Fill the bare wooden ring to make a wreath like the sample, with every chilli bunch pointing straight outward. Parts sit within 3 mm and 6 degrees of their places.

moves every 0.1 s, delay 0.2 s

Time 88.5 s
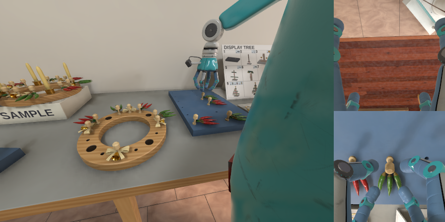C529 R544539376500600500557500582033t500477623i524500623m500524623r476500623e592450336 L400475192500600501561499579126t500573623i573500623m500427623r427500623e408435122 E447529

R501509500t500505500i494500500m500495500r505500500
R501506500t500505500i494500500m500495500r505500500
R500503499t500505500i494500500m500495500r505500500
Rt500505500i494500500m500494500r506500500
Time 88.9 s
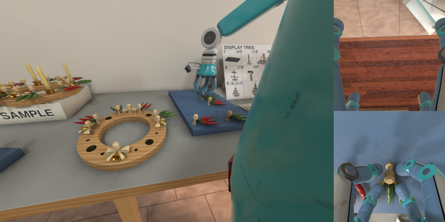C529 R544543376500600500557500582023t500482623i518500624m500519623r481500623e591451338 L400475192500600501561499579126t500573623i573500623m500427623r427500623e408435122 E447529

Rt500505500i494500500m500494500r506500500
Rt500505500i494500500m500494500r506500500
Rt500505500i498500499m500494499r506500499
R501499500t500501499i496500498m500497498r503500498
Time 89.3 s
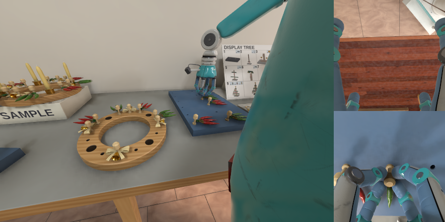C529 R543544376500600500557500582011t500488624i512500624m500513624r487500624e591451338 L400475192500600501561499579126t500573623i573500623m500427623r427500623e408435122 E447529

Rt500506496i489500494m500490494r509500495
Rt500510493i483500490m500484490r515500491
Rt500509495i485500492m500487493r513500493
hold
R500486500
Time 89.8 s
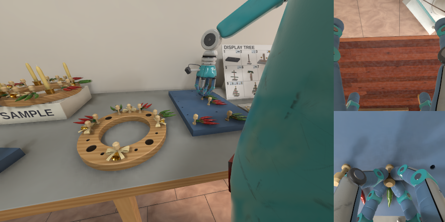C529 R543544376500600500557500582008t500489623i511500623m500511623r489500623e591451338 L400475192500600501561499579126t500573623i573500623m500427623r427500623e408435122 E447529

R500465500
R494456495500494500500
R482464486500482500500
R471477479500470500500
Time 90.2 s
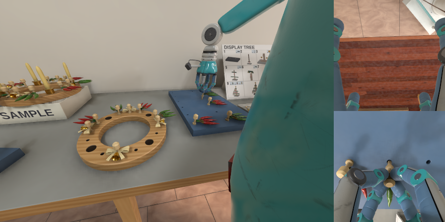C529 R543535376500600500556500583008t500489623i511500623m500511623r489500623e594448335 L400475192500600501561499579126t500573623i573500623m500427623r427500623e408435122 E447529

R465487475499463500500
R462494472499460501500
R461497471500460501500
R461498471500460501500
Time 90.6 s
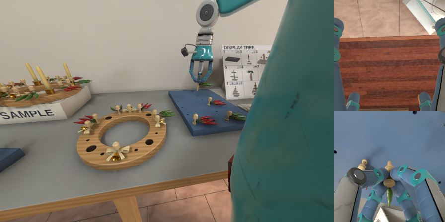C529 R528526365500600500505500600008t500489623i511500623m500511623r489500623e591449337 L400475192500600501561499579126t500573623i573500623m500427623r427500623e408435122 E447529

R461499471500460501500e474509517
R462501471500459501500e470508517
R462500472500459501500e467509517
R462501471500460501500e465509516
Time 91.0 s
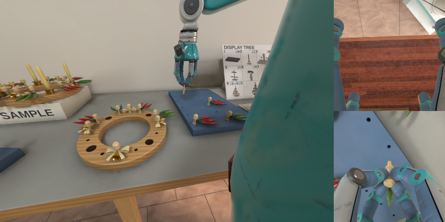C529 R513526354499600500454499589008t500489623i511500623m500511623r489500623e580453345 L400475192500600501561499579126t500573623i573500623m500427623r427500623e408435122 E447529

R462501471500460501500
R462500471500460501500
R462499472500460501500
R462499472500460501500
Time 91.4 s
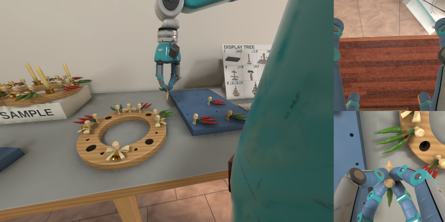C529 R494526340498600500408499538008t500489623i511500623m500511623r489500623e564457351 L400474192500600501561499579126t500573623i573500623m500427623r427500623e408435122 E447529

R461500471501460501500
R461501471501459501500
R462501471501459501500
R462501472501460501500e454505495
